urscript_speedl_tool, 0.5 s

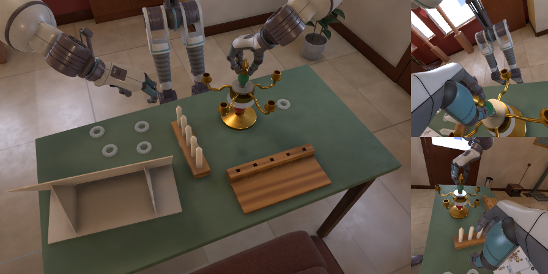R -211 677 702, 7 94 33, 98 0 -19, 53, tips 22 21 153, 34 94 155, 9 95 155. L 135 692 839, -1 100 -1, 78 0 -62, 16, tips 27 -39 153, 33 -76 155, 8 -76 154. Base. Camera 941, 0 79 62, 100 0 0

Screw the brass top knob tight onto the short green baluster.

speedl(in_tool([0.000, 0.000, 0.000, 0.00, 0.00, 0.00]), a=5) # right
rq_move(140) # right
set_thumb([0.000, 0.000, 0.000]) # right
set_index([0.000, 0.000, 0.000]) # right
set_middle([0.000, 0.000, 0.000]) # right
speedl(in_tool([-0.001, 0.000, 0.000, 0.01, 0.00, 0.21]), a=5) # left
rq_move(252) # left
set_thumb([-0.006, 0.000, 0.001]) # left
set_index([0.000, 0.000, 0.000]) # left
set_middle([0.000, -0.002, 0.000]) # left
set_base([0.000, 0.000, 0.000])
